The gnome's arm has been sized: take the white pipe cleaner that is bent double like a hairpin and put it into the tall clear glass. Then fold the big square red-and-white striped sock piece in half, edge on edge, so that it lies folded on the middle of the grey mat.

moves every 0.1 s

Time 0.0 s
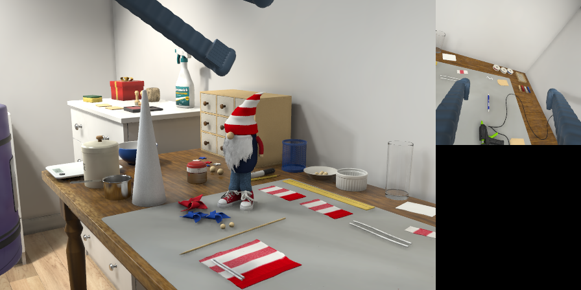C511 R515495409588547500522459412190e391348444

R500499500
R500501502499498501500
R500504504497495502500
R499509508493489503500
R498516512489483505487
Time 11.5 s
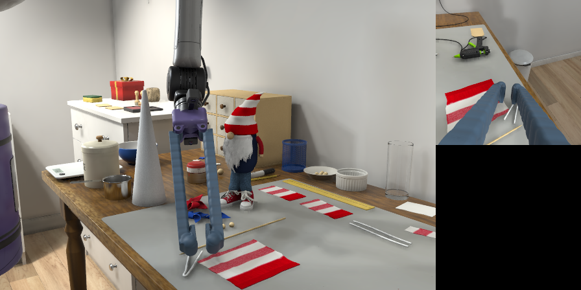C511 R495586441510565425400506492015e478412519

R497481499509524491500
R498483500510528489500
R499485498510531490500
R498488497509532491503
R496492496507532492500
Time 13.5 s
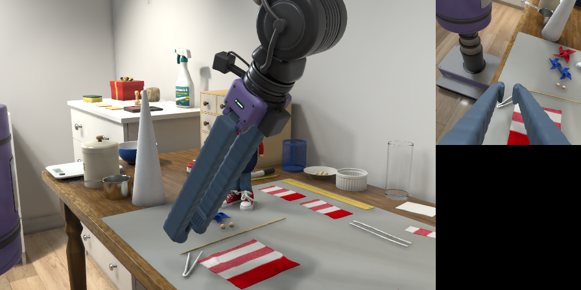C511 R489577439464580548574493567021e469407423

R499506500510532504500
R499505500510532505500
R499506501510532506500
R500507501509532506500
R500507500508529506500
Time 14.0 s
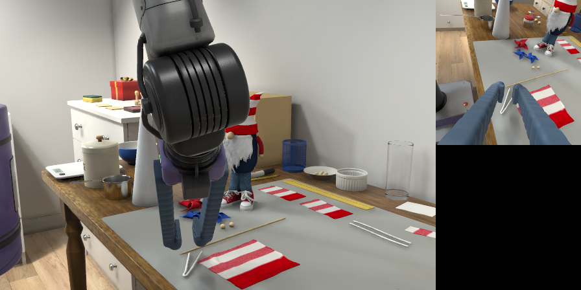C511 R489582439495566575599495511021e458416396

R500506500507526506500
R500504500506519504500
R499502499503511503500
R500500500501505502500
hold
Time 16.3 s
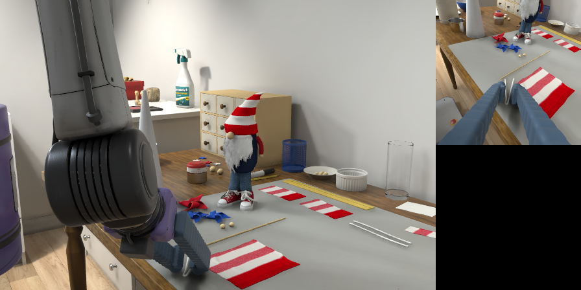C511 R489593437512560579599500485016e451429381

hold
R500500500500501500500
hold
R500500500500500500500
R500500500500500500495
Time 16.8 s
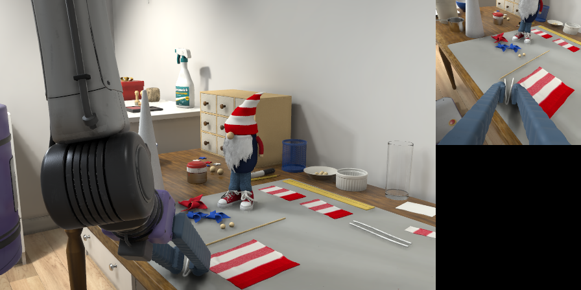C511 R489593437513560579599500485016e451429381

hold
hold
hold
R499500500499500501496
hold
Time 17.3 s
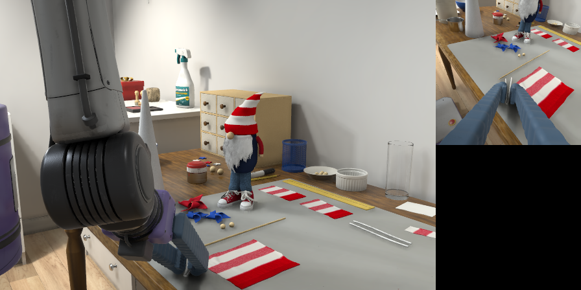C511 R489593437513560579599499484006e451428381

R499500501500500500500
hold
hold
R499498501
R499495501
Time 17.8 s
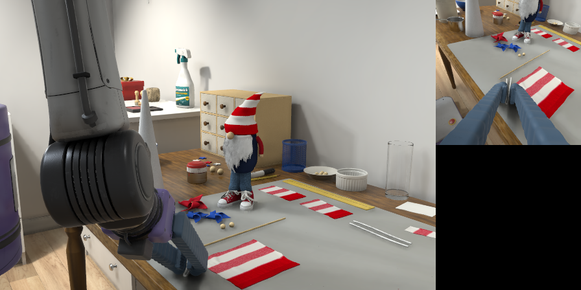C511 R489593437513560579599499484006e451428381

R500490500
R500486500
R500484500
R500484500
R500490500
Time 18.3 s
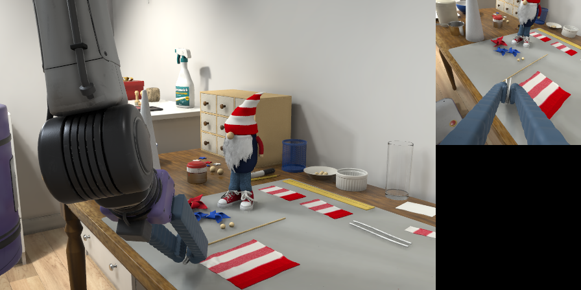C511 R489587437513560579599499484006e449422383

hold
R500499500
hold
R499498500501499500500
R499497500500497500500
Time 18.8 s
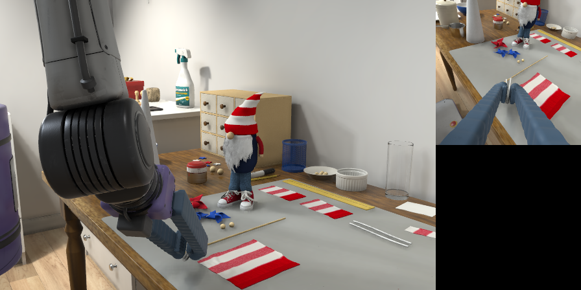C511 R489586437512560579599500485006e449422383

R500494500499495500500
R501489502498491500500
R502486502497487501500
R504484504495484501500
R505482506495483500500
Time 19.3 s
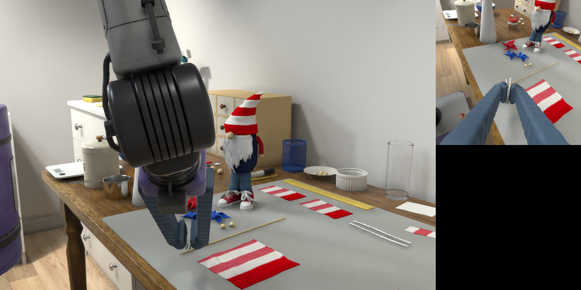C511 R490580438497564577600500504006e455418392

R506481507495482500500
R508482508494482500500
R510482511493482500500
R512482513493483500500
R514482514493483499500
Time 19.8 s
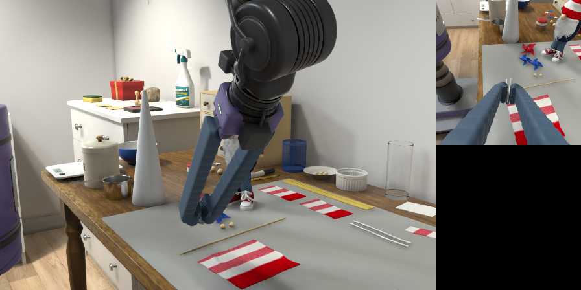C511 R495571443473573563593503537006e466410413

R516483515492484499500
R520481519491484498500
R522481522490485497500
R525481524490486496500
R528481526489487496500
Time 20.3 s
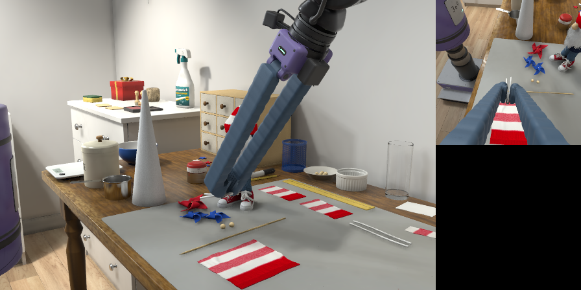C511 R507561454460584538578509562006e472401440

R532482529488488494500
R535482532488489493500
R536482533488491492500
R538483533488493490500
R537484535488494489500
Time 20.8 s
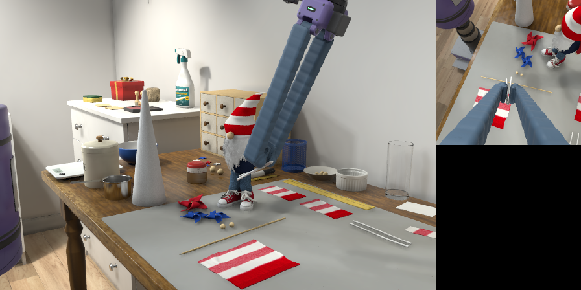C511 R526552471466594509567517573006e472393469

R538485534488495487500
R539487534489496486500
R540486535489496485500
R540488534490497485500
R540489535490498484500
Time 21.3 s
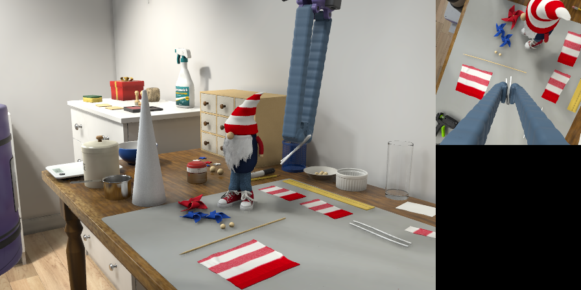C511 R548545490490598486565518574006e466387493

R539489533491498483500
R539489534491499482500
R539491533492499482500
R540493533492499482500
R540493532493499482500
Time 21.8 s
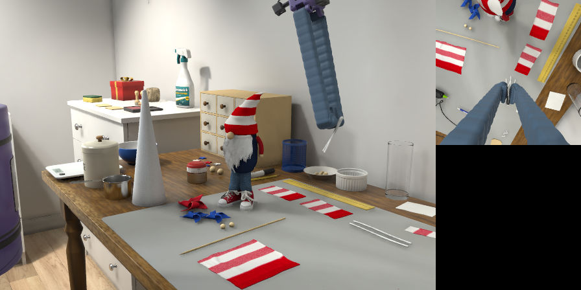C511 R570541509519593468568510573006e462387512

R540493533493499482500
R541493533494500483500
R542495534496500485500
R543496533497499489500
R543497531498499493500
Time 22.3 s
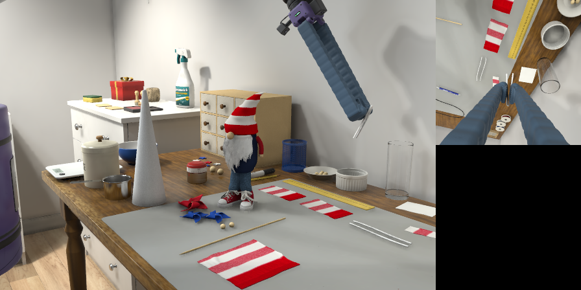C511 R593538528542581460569500572005e465398529

R544500531
R544502528500499497500
R541504525
R536505521
R527505513
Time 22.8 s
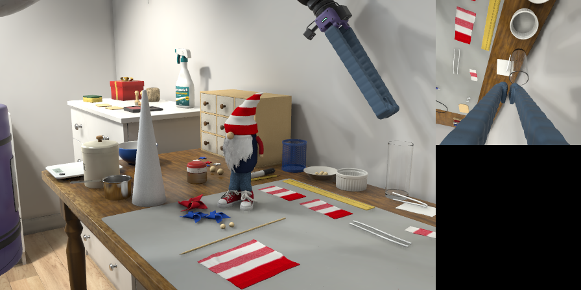C511 R615539543543580459569499572005e477424538

R518504506
R508499502
R502498500
hold
hold
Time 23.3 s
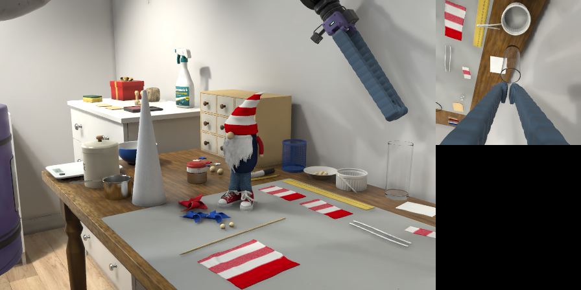C511 R620541545545580459569498572005e480430540

hold
hold
hold
R499497499
hold
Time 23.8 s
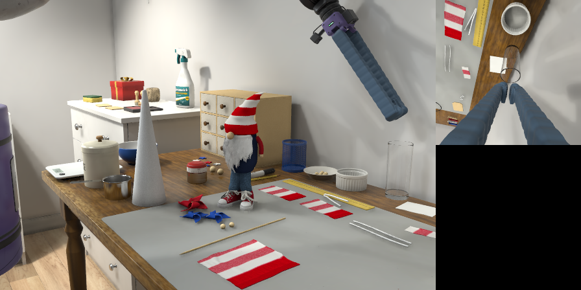C511 R620541545545579459569498573005e479430540

hold
hold
R495498497501501502500
R490497493504502504500
R484497489508504507500
R478498486511505510505
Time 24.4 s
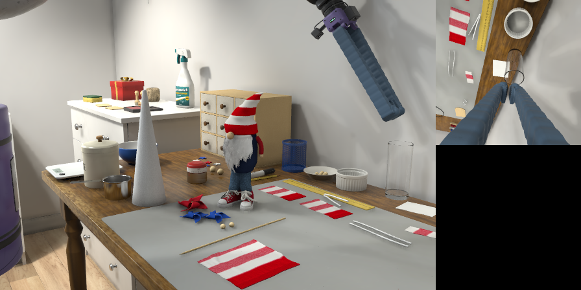C511 R616540542540584463571498570005e480427536

R473503485514506512500
R469507484515506514500
R469509484517506515500
R470515486517507515504
R472519487518507515500
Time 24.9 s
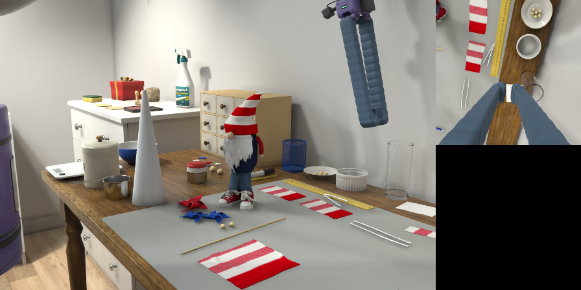C511 R601546535516598485579497561014e484421518

R473521490518506515503
R475523490518506514500
R477527492518506514500
R479529493518506514500
R481533493519506513500
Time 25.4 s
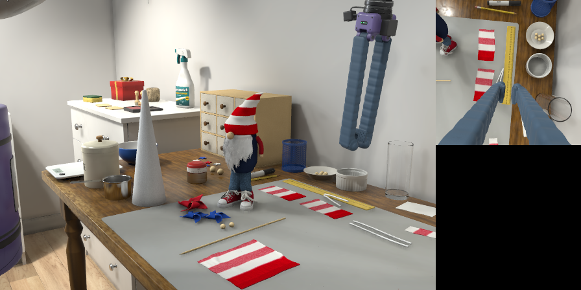C511 R589560530491598516586499551017e494432498

R484536495519506512500
R487537496519507511500
R490537497518506510500
R493533498516506508500
R496524499512505505500
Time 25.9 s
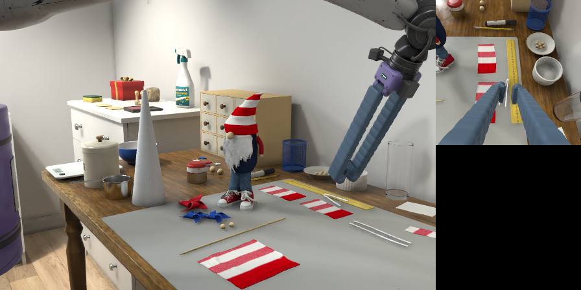C511 R583580528477585547591501542017e503459478

R497515500508503502500
R498506500
hold
R499498500500500500500
hold
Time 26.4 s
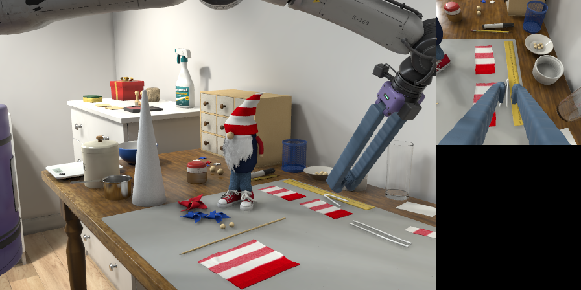C511 R582584528477581554592500539017e504465474

R499499499
hold
hold
R500503499
R500508499
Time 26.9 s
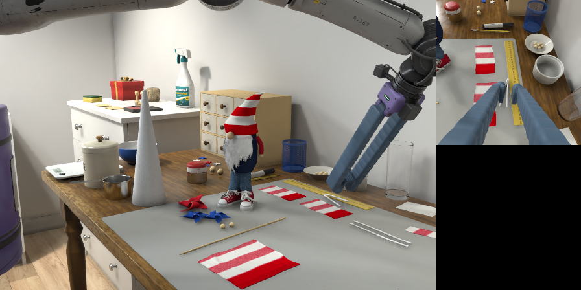C511 R582585528477581554592500539017e504466474

R499513499
R500513499
R500509499
R500506499
R499501500
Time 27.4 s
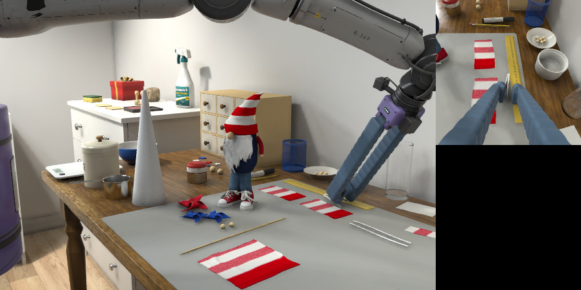C511 R582591528477581554592500539017e504472474

R499499500500501500500
hold
hold
R500498499500500500493
hold
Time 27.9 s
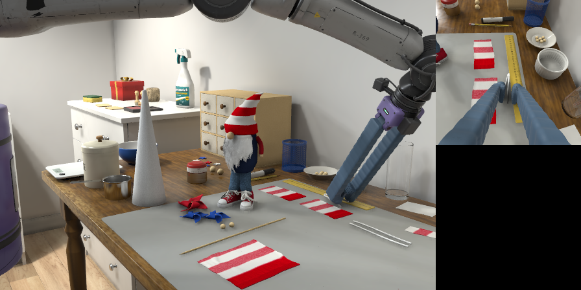C511 R582592528477581554592501539010e504471474

hold
R499498500
R499498500500500500495
hold
hold
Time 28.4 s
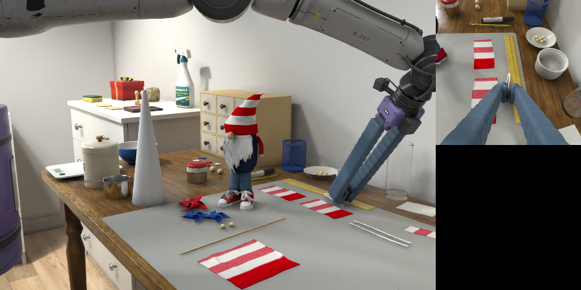C511 R582592528477581554592501539003e504472474

hold
hold
R499496500500500499490
R500494500
R500489499
R499486499
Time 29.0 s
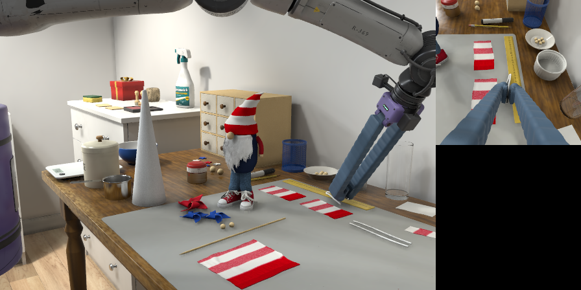C511 R583589528478581554592500539003e504468474

R499483499
R499483500
R499489500
hold
R499498500501500501500
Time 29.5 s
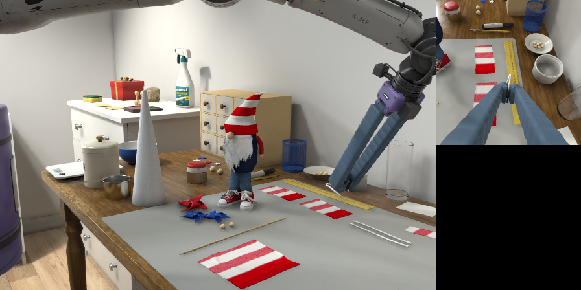C511 R582584528477581554592500539003e504464474

hold
hold
R499492499498499499500
R500484499496498498500
R501471500492496496500
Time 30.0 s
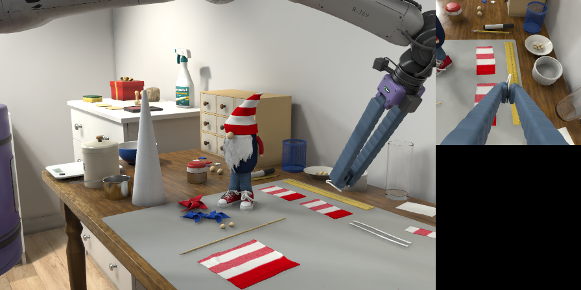C511 R583580528477583551591500540003e503462475

R502461501488495494500
R503453501484493492500
R504451501482492491500
R507453502482492490500
R510457503482492489500
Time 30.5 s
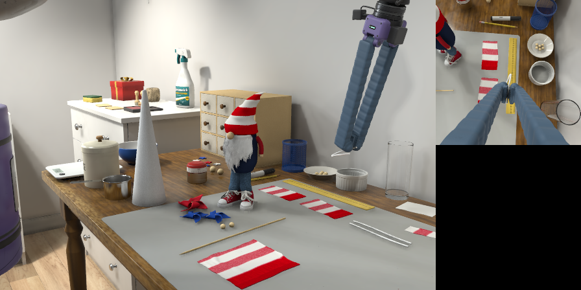C511 R586556529488596523586499552003e495433491

R513462503482493488500
R514467504482493488500
R516472505482493487500
R517475506482492487500
R518477507482492487500
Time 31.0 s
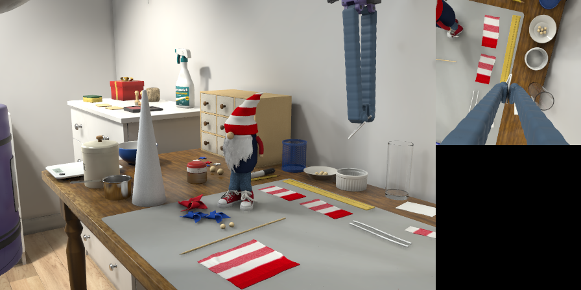C511 R594540532509599491577499564003e484416511

R519481508482493486500
R520485509483493486500
R521488510483492487500
R523493511483491487500
R525498513483491486500
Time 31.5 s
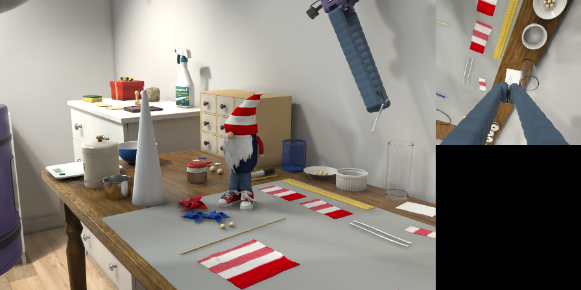C511 R607534538534587465567504574003e476414529

R525502514483491486500
R525505513484491486500
R525508513485491487500
R521510512487492488500
R515508509491494491500
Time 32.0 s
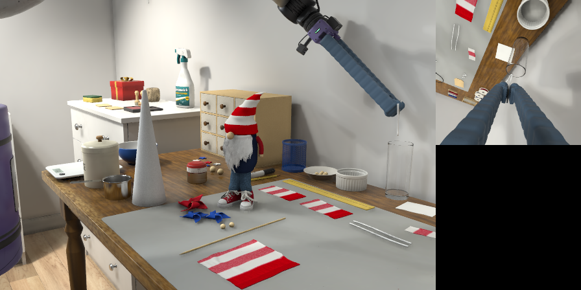C511 R619538545557566451557511581003e474425545

R510505505495495494500
R504502502498497497500
hold
hold
hold
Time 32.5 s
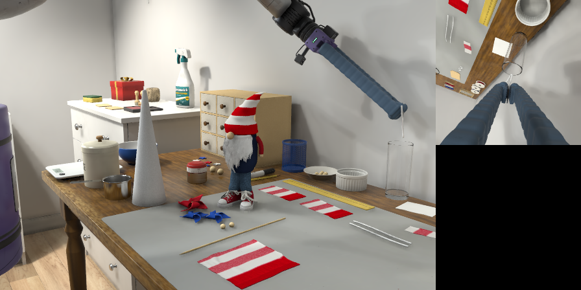C511 R621539546561562451555512583003e474427547

hold
hold
R498501499
R497505499
R496512500
R497517501
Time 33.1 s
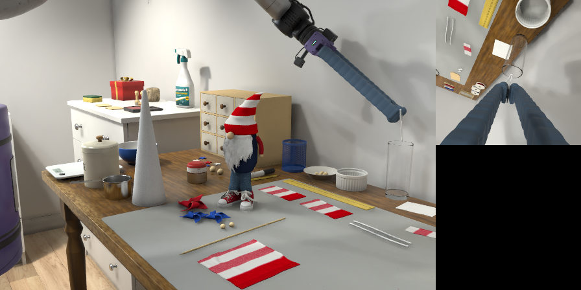C511 R620543546561562450555512583003e474428548

R498520501
R499520500
R499516499
R500509499500500500515
R499503499
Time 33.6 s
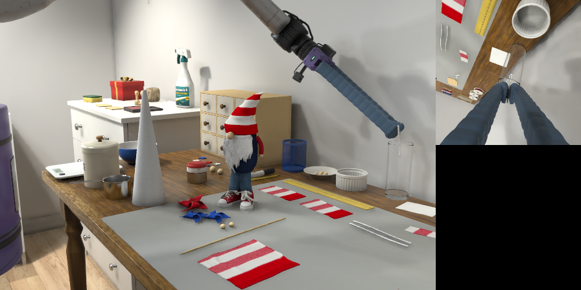C511 R620553546561562450555512582003e476434549

R499500500
hold
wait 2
R499498498500500500496
R498498497500500500491
R498498497
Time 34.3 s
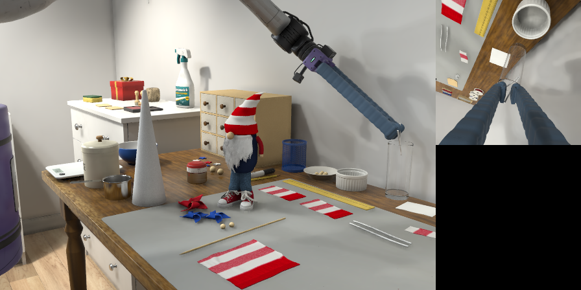C511 R620553546561562450555512582008e476434549

hold
hold
R499498500500500500492
hold
hold
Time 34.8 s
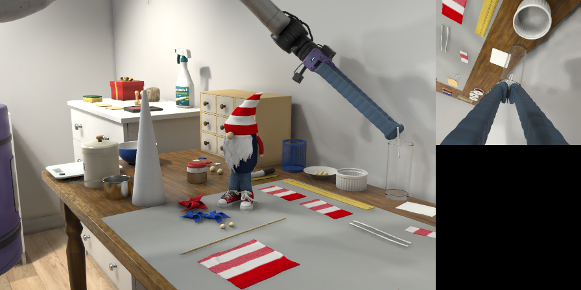C511 R620553546561562450555512582003e476434549

hold
hold
hold
R499498499500500500512
hold
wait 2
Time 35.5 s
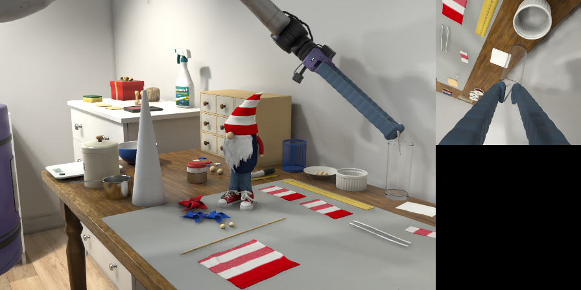C511 R620553546561562450555512582015e476434549

R500497500500497500500
R500497500500491500500
R499496500501486500500
R497497500501483500500
R497498499501482500500
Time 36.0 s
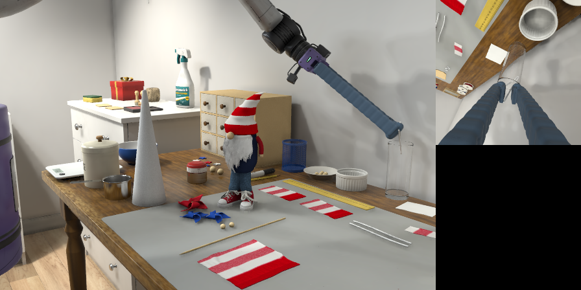C511 R620552546570561462539512591015e473421543

R498499497501482501500
R498498497501482501500
R498497497500483501500
R497498498500485502500
R498499498
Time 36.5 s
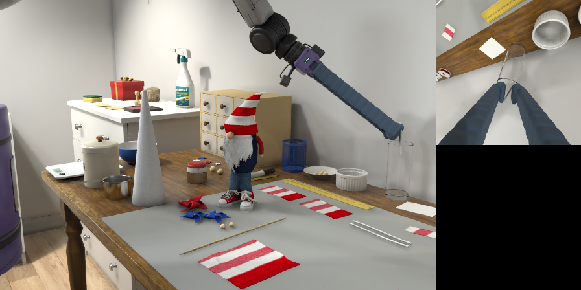C511 R619553545577561484511512599015e472408530

R499499499501498501500
hold
R500498499500500500500
hold
hold
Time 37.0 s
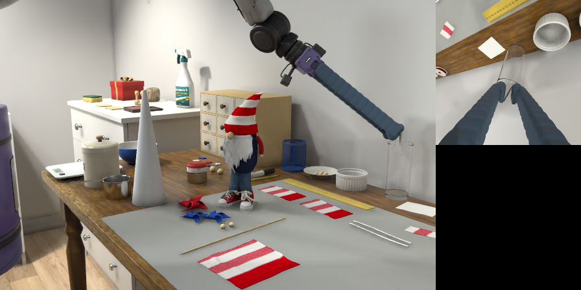C511 R619553545578562488506512599015e472407528

hold
R498498497
R496498494
R496498492
R495498492
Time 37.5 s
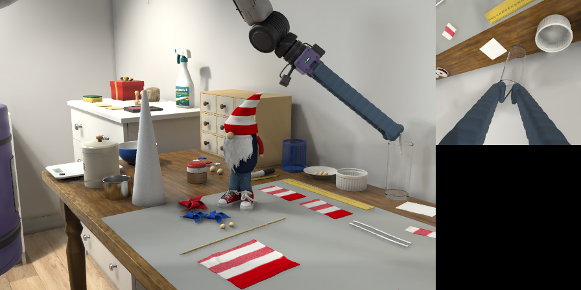C511 R618553543578562488506512599015e471406527

R495497492
R496497492
hold
hold
hold
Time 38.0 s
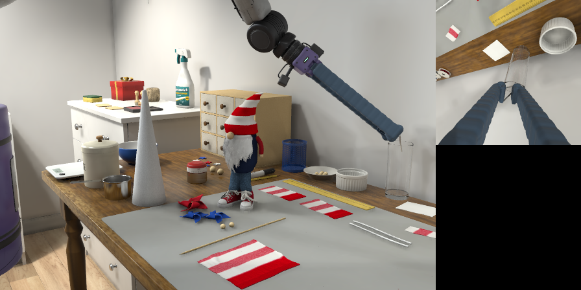C511 R617553540578562488506512599015e471405526

R499497498501503502500
R500497499503506504500
R500497501503507506500
R500498501503508506500
R500497501503508506500
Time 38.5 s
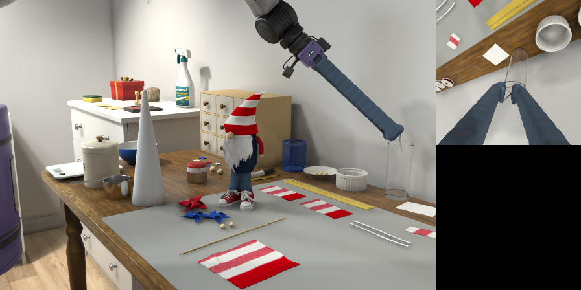C511 R617552540571568483516509598015e471405527

R500497500504508506500
R500497500504509507500
R501497500504510507500
R501498501505510508500
R501498500505511508500
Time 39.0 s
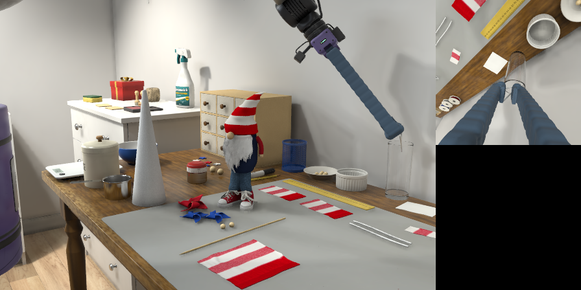C511 R618552541558578477531504595015e474410528

R501496500506513509500
R501498501506513510500
R502498500506512510500
R501498500505510507500
R500497501503505503500
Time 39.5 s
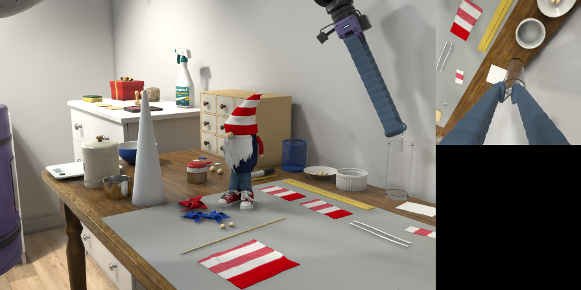C511 R619551541537590475551502586015e483426528

hold
hold
hold
hold
R499498499
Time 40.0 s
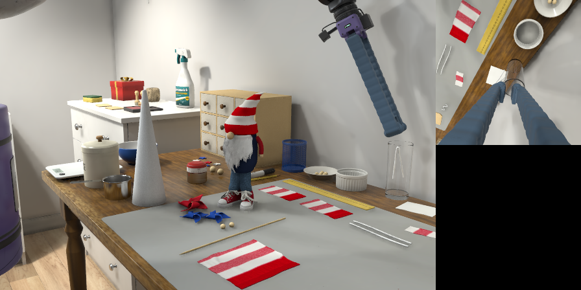C511 R619551541537590476552502585015e484427528

hold
hold
hold
R496497497503502501500
R491494495507505501500
